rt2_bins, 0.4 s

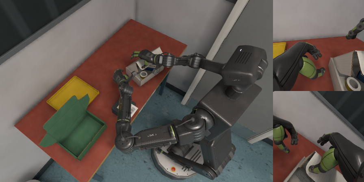R 561 72 1087, 48 14 -87, 84 23 50, 79, tips 15 0 124, 23 94 125, 6 94 126, -10 40 66, -21 39 59. L 588 168 1017, 27 -66 -70, -96 -21 -18, 34, tips 15 -22 124, 23 -71 125, 6 -71 125, -10 -40 66, -21 -39 59. Base. Camera 44 604 1969, 35 -37 -86, -68 -73 3

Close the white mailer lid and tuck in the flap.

0 130 127 121 124 157 116 44 128 128 128 128 128 128 128 128 128 128 128 128 128 128 128 148 126 125 162 124 82 164 128 128 128 128 128 128 128 128 128 128 128 128 128 128 128 128 128 128
